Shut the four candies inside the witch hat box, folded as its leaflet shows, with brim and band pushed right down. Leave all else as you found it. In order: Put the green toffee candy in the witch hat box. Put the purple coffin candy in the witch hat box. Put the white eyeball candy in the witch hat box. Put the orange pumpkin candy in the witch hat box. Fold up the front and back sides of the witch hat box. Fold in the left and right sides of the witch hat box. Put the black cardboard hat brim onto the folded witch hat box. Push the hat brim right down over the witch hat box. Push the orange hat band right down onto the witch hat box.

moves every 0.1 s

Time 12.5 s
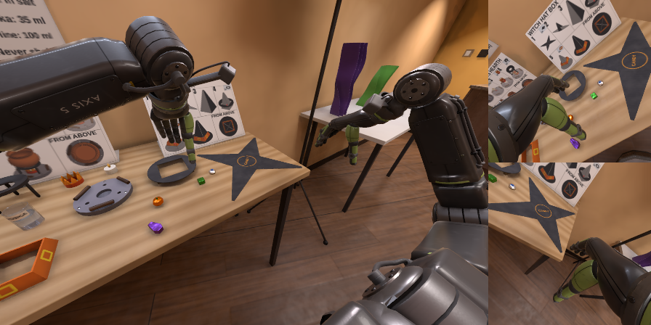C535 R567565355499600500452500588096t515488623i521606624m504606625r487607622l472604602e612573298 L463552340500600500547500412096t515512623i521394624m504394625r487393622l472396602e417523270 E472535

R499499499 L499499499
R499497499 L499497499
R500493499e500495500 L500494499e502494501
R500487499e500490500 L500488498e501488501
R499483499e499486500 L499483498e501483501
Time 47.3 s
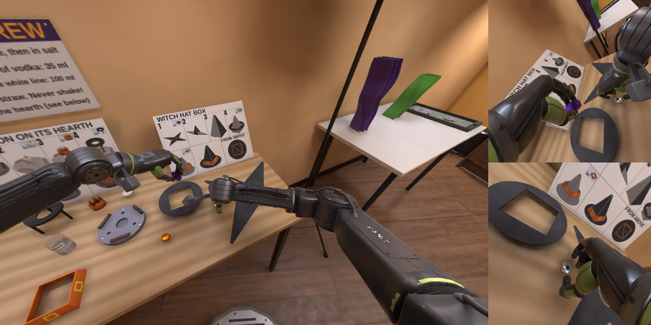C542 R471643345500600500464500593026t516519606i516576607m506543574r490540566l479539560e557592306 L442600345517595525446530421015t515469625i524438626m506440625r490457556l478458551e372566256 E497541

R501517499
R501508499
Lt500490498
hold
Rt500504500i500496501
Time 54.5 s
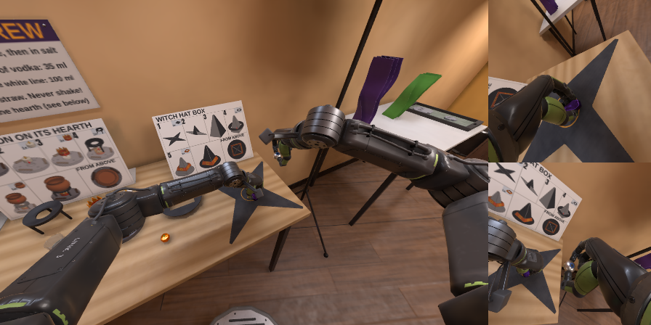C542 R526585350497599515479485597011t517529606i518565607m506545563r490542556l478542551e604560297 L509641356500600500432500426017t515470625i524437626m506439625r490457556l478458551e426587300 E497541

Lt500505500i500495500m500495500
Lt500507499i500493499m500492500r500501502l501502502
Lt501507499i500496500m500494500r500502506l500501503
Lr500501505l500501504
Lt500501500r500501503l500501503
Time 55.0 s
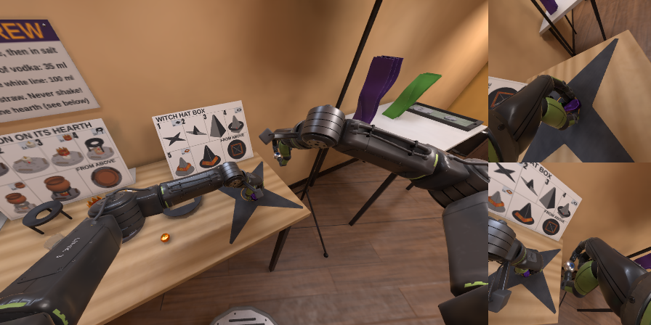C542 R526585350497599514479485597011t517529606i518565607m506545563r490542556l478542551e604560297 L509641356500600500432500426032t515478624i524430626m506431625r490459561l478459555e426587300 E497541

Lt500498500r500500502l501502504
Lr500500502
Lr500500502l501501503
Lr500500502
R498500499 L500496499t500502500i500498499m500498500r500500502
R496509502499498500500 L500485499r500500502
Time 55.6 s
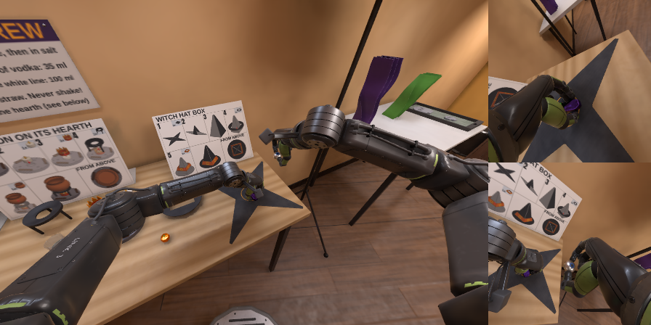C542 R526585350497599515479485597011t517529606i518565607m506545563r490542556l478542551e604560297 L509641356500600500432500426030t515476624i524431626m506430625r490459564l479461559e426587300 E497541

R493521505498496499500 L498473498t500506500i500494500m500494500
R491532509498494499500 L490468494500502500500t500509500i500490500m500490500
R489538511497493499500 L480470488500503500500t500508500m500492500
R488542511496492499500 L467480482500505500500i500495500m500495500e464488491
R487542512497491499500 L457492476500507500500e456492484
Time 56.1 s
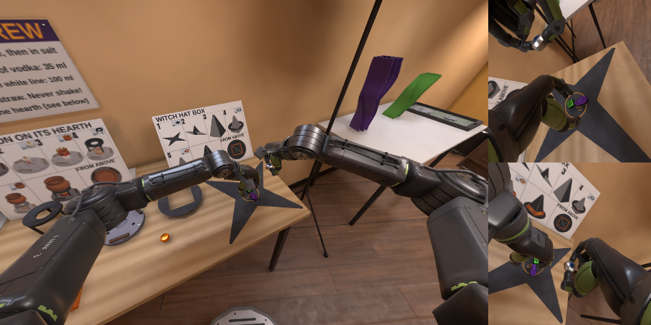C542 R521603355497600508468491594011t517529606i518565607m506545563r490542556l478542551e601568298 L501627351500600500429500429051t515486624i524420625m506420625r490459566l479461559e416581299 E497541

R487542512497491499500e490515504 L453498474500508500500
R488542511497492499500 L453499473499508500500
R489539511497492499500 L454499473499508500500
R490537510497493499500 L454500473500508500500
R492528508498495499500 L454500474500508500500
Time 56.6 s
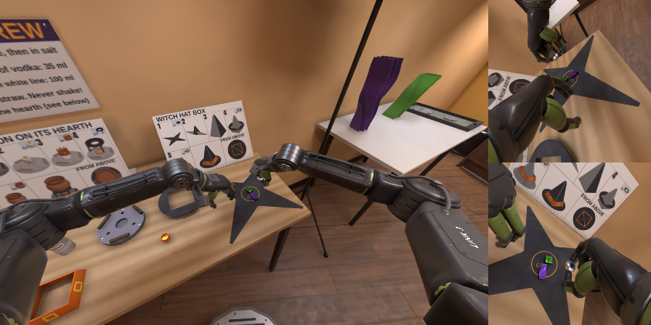C542 R515626362499600501454499589011t517529606i518565607m506545563r490542556l478542551e594577301 L477627337500600501420501441052t515486624i524420625m506420625r490459566l479461559e392578284 E497541

R495520505499496500500 L455499474499508500500
R497509502 L455499474499508501500
L455499474500508501500
R501498499 L455499474500508500500
L455499474499507500500
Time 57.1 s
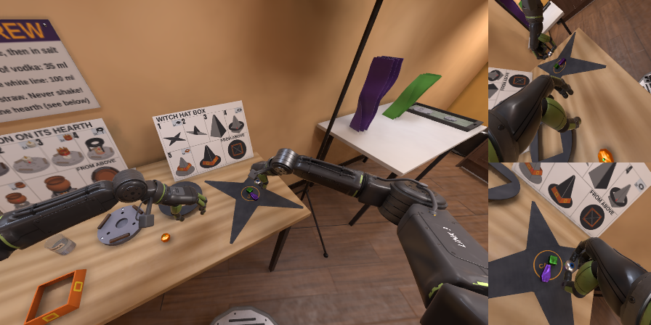C542 R513631363500600500450500587011t517529606i518565607m506545563r490542556l478542551e592579301 L452627323500600501412500453052t515486624i524420625m506420625r490459566l479461559e375572262 E497541

L456499475499507500500
L459500477499507500500
L468499482500506500500
L478499487500504501500
L490499493
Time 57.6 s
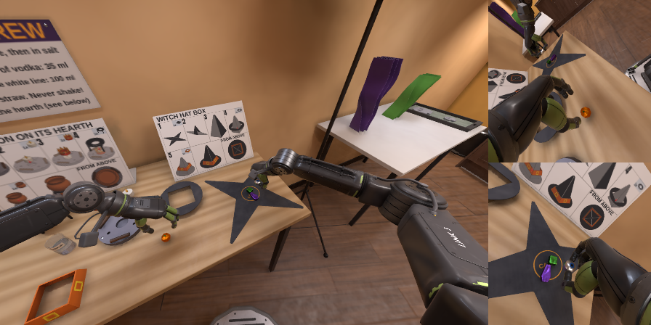C542 R514631363500600500451500587011t517529606i518565607m506545563r490542556l478542551e593579302 L433626313500600501407501463052t515486624i524420625m506420625r490459566l479461559e368565245 E497541

L498499498
hold
hold
hold
hold
L502499498
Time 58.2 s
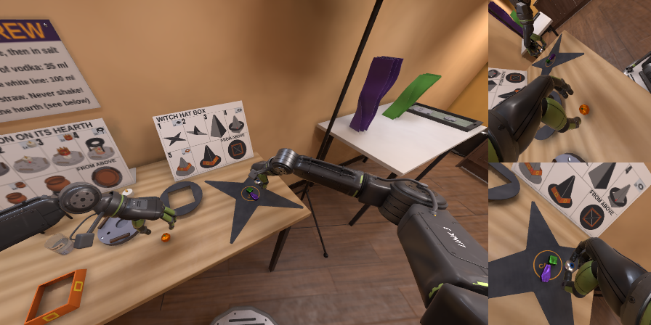C542 R514631363500600500451500587011t517529606i518565607m506545563r490542556l478542551e593579302 L432627312500600500407500464052t515486624i524420625m506420625r490459566l479461559e368565244 E497541

R503499499 L503499498
Rt500501500r500501499 L502499499
hold
hold
hold
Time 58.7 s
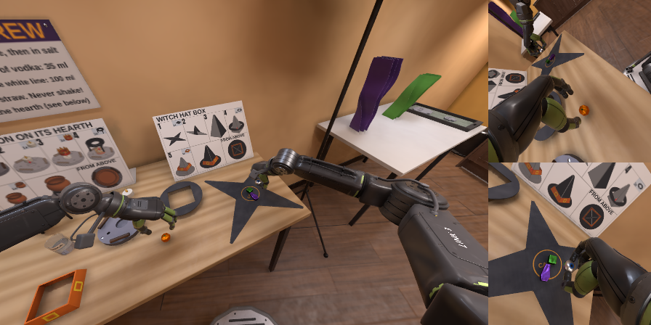C542 R514631363500600500451500587012t518528607i518565607m506545563r490543556l478542551e593579301 L432627312500600500407500464052t515486624i524420625m506420625r490459566l479461559e368565245 E497541

R500509499 L500510498
R500520499 L500521497t500499500
R500525499 L500526497t500495500i500502500m500502500l500499500
R500522499e495507500 L500525498t500497500i500503500m500503500
R501520499 L501522499t500496500m500502500
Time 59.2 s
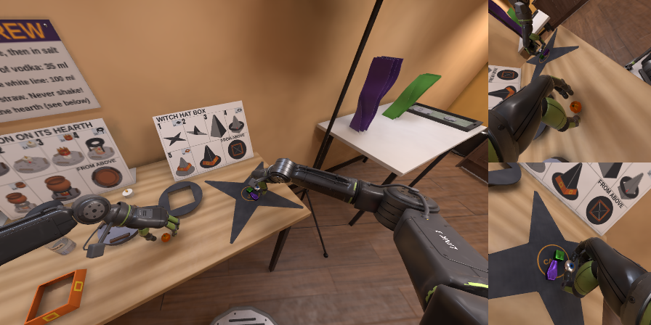C542 R514642363500600500450500587012t518528607i518565607m506545563r490543556l478542551e591583301 L432638311500600500407500464046t515483624i524422625m506422625r490459566l478461559e369568245 E497541

R501515499500500500500 L501517499t500501500i499500500
R501509498 L501509499t500496500i500502500m500502500
Lt500501500i500501500m500501500
R501499499
Ri501496498 Lt500496500i500505500m500505500
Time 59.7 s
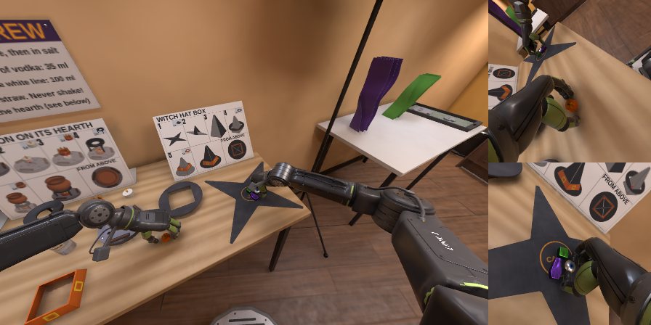C542 R514645363500600500450500587012t518528607i518565607m506545563r490543556l478542551e591585300 L432642312500600500407500464045t515483624i524423625m506423625r490459566l478461559e369570246 E497541

Rt500501500i500499500
Rt500499500i500501500 Li500505500m500505500
Rt500497500i500503500 Lt500495500i500505500m500505500
Rt499494501i499505500 Li500505500m500505500
Rt498491499i499510500m500499505r500498504l500499504 Lt500495500i500505500m500505500
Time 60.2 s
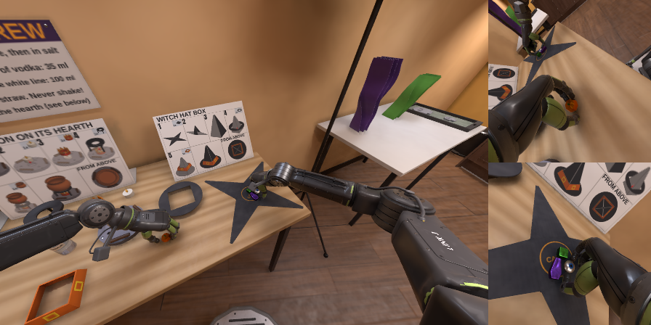C542 R514645363500600500450500587018t517523608i517569607m506544563r490543556l478542551e591585300 L432642312499600500407500464033t515480625i524432625m506432625r490459566l478461559e369570246 E497541

Rt499493499m500498507r500499503l500499503 Lt500495500i500505500m500505500
Ri499505500m500498508r500498507l501498506 Lt500495500i500505500m500505500
Rt500499500m500500506r500499504l500500503 Lt500494500i500505500m500505500
Rm500501504l500500503 Lt500493500i500505500m500505500
Rm500501503r500500502l500500502 Lt500498500i500505500m500505500
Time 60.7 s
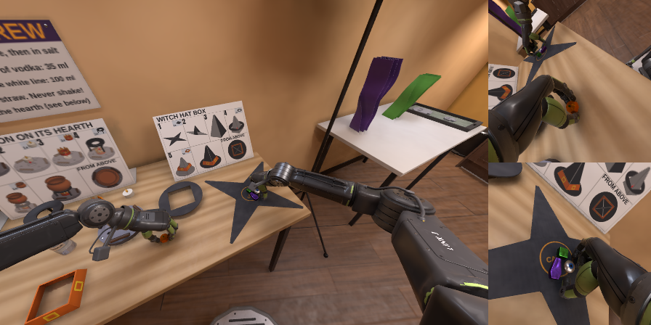C542 R514645364500600500450500587027t516518607i516576607m506543573r490540562l478540557e591585301 L432642312499600500407499464024t515477625i524438626m506438626r490459566l478461559e369570247 E497541

Rr500500502 Lt500494499i500501500m500501500
Rr500500502 Lt500490498i499502499m500502499r500500498l501500499
Rr500500502l500500501 Lt501487497i499503498m500502498r500500497l501500497
Rr500500502 Lm500503498
Lt501488498i499505499m500506498r500500497
Li499506499r500500497l500500498
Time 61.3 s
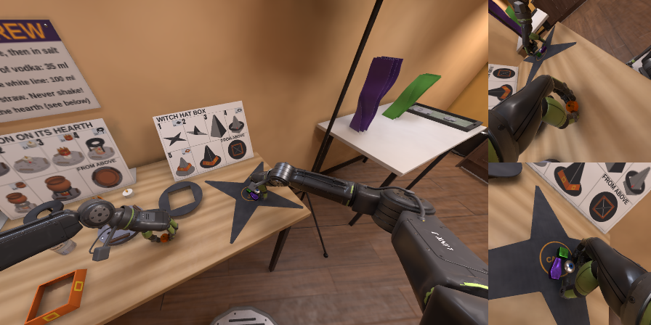C542 R514645363500600500450500587027t516518607i516576607m506543574r490540566l478540559e591585300 L432642312499600500407500464022t515475625i524438625m507438625r490459563l479461556e369570246 E497541

Rl501499501 Ll500500498
Lr500500497l500499498
R501497499t500498500i500502500 L501498498
R501487499 L501486498m499505498r500499497l500499498
R501475499 L503473500500499500500
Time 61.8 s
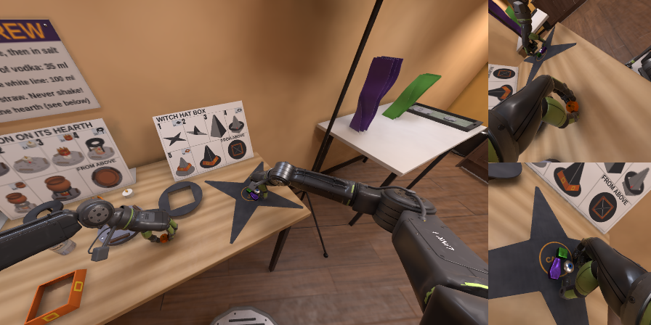C542 R514643363500600500450500587028t516517607i516577607m506543574r490540566l479539560e591584300 L432640311500600500407500464022t515475625i524439626m507439626r490459559l479459554e369569246 E497541

R504465499501499500500 L512469508500493500500e500492506
R511462500502498501500 L524473516500485500500r500499498l500499498
R524466501505496504500 L535483523500478500500
R537471502508494506500 L543492528499474500500
R544473502509493506500 L546496530500472500500
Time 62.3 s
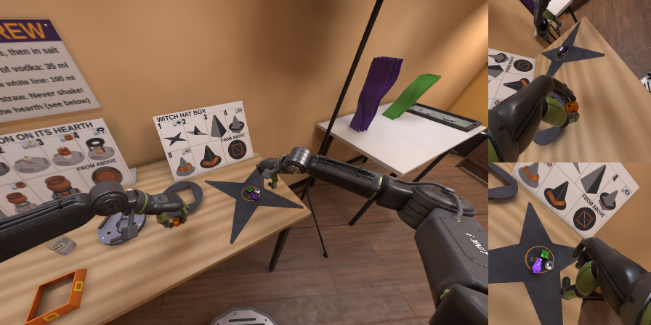C542 R523626364495600507446491584029t516516607i516578607m506543574r490540566l479539560e603577296 L446629321499600499422499437022t515475625i524439626m506439626r490458556l478458551e372571256 E497541

R544474501509493506500e536486472 L546497530501471500500
R541475501509494507500e532485472 L545496530501471499500
R536477501509494506500 L544496531501471499500
R528482500507495504500 L543497531500471500500
R520487500504496503500 L544498531500471500500e555516547
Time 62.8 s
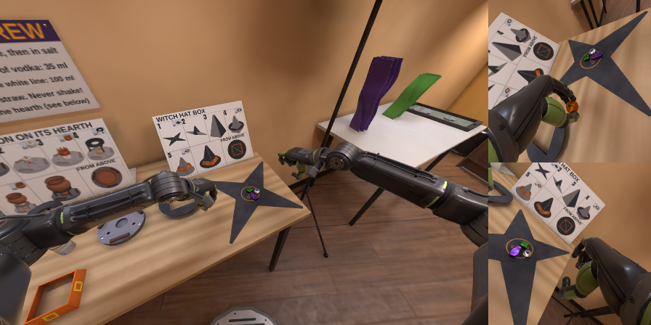C542 R543614366483596522439473574029t516516607i516578607m506543574r490540566l479539560e618570282 L469628338500600499465500406022t515475625i524439626m506439626r490458556l478458551e391583282 E497541

R510493500502498502500 L544498531500471501500e561511544
R503497500 L543498531500471501500e567508539
L541498529500472500500e567505531
L539498527501474500500
L531498521501479501500
